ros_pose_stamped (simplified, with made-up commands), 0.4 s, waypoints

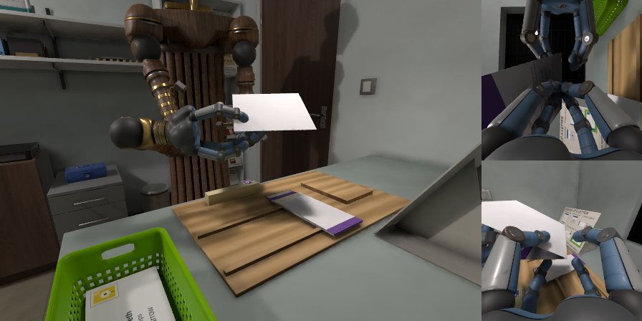R 762 -58 249, 32 95 0, 67 -23 -71, 70, tips 0 -45 179, 44 0 179, 0 44 179, -44 0 179. L 695 12 244, 94 -33 4, -21 -68 -71, 1, tips 0 10 178, 10 -1 179, 0 -11 179, -10 -1 178. Base. Camera 1309 -275 330, -90 35 -26, 37 93 -2
right_pose: {position: {x: 0.7620, y: -0.0578, z: 0.2495}, orientation: {x: -0.688, y: -0.161, z: -0.374, w: 0.601}}
right_gripper: {position: 0.0696}
right_thumb: {thumb_x: 0.0000, thumb_y: -0.0448, thumb_z: 0.1787}
right_index: {index_x: 0.0443, index_y: -0.0004, index_z: 0.1789}
right_middle: {middle_x: 0.0003, middle_y: 0.0444, middle_z: 0.1786}
right_ring: {ring_x: -0.0445, ring_y: -0.0001, ring_z: 0.1788}
left_pose: {position: {x: 0.6951, y: 0.0123, z: 0.2443}, orientation: {x: -0.587, y: 0.369, z: -0.703, w: 0.159}}
left_gripper: {position: 0.0007}
left_thumb: {thumb_x: 0.0000, thumb_y: 0.0095, thumb_z: 0.1784}
left_index: {index_x: 0.0098, index_y: -0.0006, index_z: 0.1792}
left_middle: {middle_x: -0.0002, middle_y: -0.0107, middle_z: 0.1791}
left_ring: {ring_x: -0.0104, ring_y: -0.0006, ring_z: 0.1783}
base: {forward: 0.0000, left: 0.0000, turn_left: 0.000}

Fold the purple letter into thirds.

right_pose: {position: {x: 0.7622, y: -0.0574, z: 0.2488}, orientation: {x: -0.690, y: -0.157, z: -0.368, w: 0.603}}
right_gripper: {position: 0.0482}
right_thumb: {thumb_x: 0.0000, thumb_y: -0.0329, thumb_z: 0.1787}
right_index: {index_x: 0.0324, index_y: -0.0004, index_z: 0.1789}
right_middle: {middle_x: 0.0003, middle_y: 0.0330, middle_z: 0.1786}
right_ring: {ring_x: -0.0325, ring_y: -0.0001, ring_z: 0.1788}
left_pose: {position: {x: 0.6949, y: 0.0124, z: 0.2445}, orientation: {x: -0.587, y: 0.369, z: -0.702, w: 0.160}}
left_gripper: {position: 0.0000}
left_thumb: {thumb_x: 0.0000, thumb_y: -0.0101, thumb_z: 0.1653}
left_index: {index_x: -0.0212, index_y: -0.0014, index_z: 0.1571}
left_middle: {middle_x: 0.0027, middle_y: 0.0174, middle_z: 0.1591}
left_ring: {ring_x: 0.0166, ring_y: -0.0005, ring_z: 0.1593}
base: {forward: 0.0000, left: 0.0001, turn_left: 0.000}
